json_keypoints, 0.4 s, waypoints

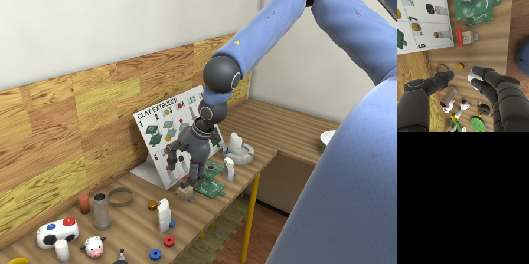R 594 71 165, 36 17 -92, -91 -16 -39, 38, tips 0 -31 176, 15 29 178, -15 30 178. Camera -80 465 721, 73 -50 -47, -55 -84 4
{"arm": {"points": [550.9, 50.2, 274.6, 620.4, 75.4, 175.7, 568.0, 66.4, 153.4], "thumb": [0.0, -30.7, 176.5], "index": [15.2, 29.3, 178.2], "middle": [-15.2, 29.6, 177.9]}}

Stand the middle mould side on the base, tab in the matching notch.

{"arm": {"points": [527.2, 121.3, 231.2, 587.1, 150.5, 127.3, 538.3, 126.2, 108.4], "thumb": [0.0, -30.0, 176.4], "index": [15.2, 29.8, 178.1], "middle": [-15.2, 28.9, 177.8]}}
